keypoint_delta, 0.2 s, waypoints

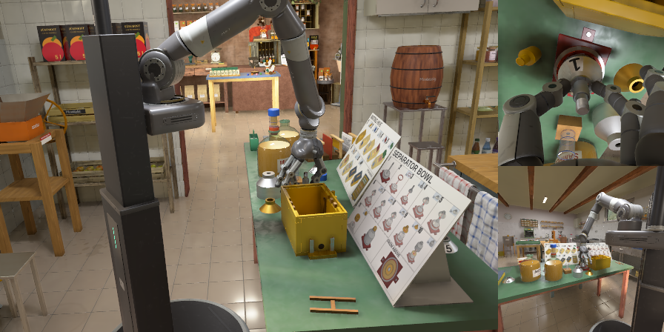R 185 536 1357, -5 100 0, -97 -5 -25, 30, tips 0 -28 175, 30 96 176, 0 26 178, -30 95 176. Base. Camera 629, -1 32 95, 100 4 0

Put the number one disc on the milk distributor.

R499516500487498497516500504t500506498m500490497r500500500 B500500500
